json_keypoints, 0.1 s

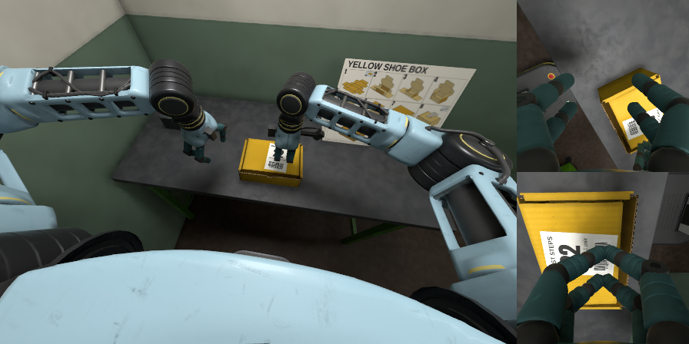R 447 -14 135, 0 0 -100, -100 -2 0, 0, tips 18 -3 130, 19 7 131, -19 5 131, -19 -5 130. L 409 202 190, 24 2 -97, 90 -37 21, 59, tips 19 38 131, 19 -38 131, -19 -38 131, -19 38 131. Base. Camera 120 13 586, 49 8 -87, 16 -99 0
{"right": {"points": [446.9, -14.5, 255.3, 457.4, -14.1, 135.3, 437.4, -14.5, 135.2], "thumb": [18.5, -2.7, 130.0], "index": [18.6, 7.0, 130.8], "middle": [-18.6, 4.8, 130.5], "ring": [-18.6, -5.0, 130.3]}, "left": {"points": [381.1, 199.2, 306.4, 445.3, 187.1, 198.2, 373.5, 216.8, 181.4], "thumb": [19.0, 37.9, 131.1], "index": [18.6, -37.8, 130.9], "middle": [-18.6, -38.1, 130.8], "ring": [-18.6, 37.7, 131.2]}, "base": [0.0, 0.0, 0.000]}

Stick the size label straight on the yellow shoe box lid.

{"right": {"points": [447.8, -65.3, 296.1, 466.7, -64.9, 176.1, 428.8, -65.7, 176.1], "thumb": [18.5, -26.9, 131.0], "index": [18.6, 25.5, 130.8], "middle": [-18.6, 25.9, 131.0], "ring": [-18.6, -26.5, 130.7]}, "left": {"points": [381.1, 198.8, 306.4, 445.4, 186.7, 198.1, 373.4, 216.6, 181.4], "thumb": [19.0, 38.0, 131.1], "index": [18.6, -38.0, 130.9], "middle": [-18.6, -38.3, 130.8], "ring": [-18.6, 37.9, 131.2]}, "base": [0.1, 0.0, 0.000]}
